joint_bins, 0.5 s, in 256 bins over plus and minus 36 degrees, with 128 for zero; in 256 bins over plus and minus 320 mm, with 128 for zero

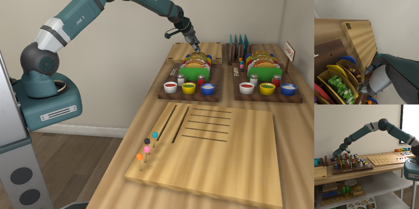R joints -8 49 69 17 -47, 805 85 114, 32 -40 -86, 72 69 -5, 23, tips 15 20 124, 15 72 125, 6 43 69. Torso joints 618. Base. Camera -62 -893 495, 47 75 -46, 83 -55 -6

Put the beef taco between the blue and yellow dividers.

140 86 194 106 137 59 128 128 128 128 128 128 128 128 130 128 128 128 128
